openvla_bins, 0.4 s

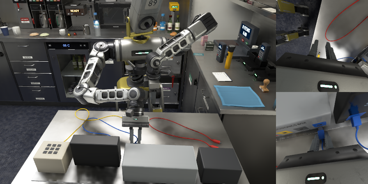R -11 218 867, -2 100 -7, -100 -2 6, 19. L 74 37 1039, 2 86 51, 4 51 -86, 26. Base. Camera 676, -1 -86 -52

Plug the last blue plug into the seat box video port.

128 133 120 128 128 128 0 128 128 128 128 128 128 59 128 128 128
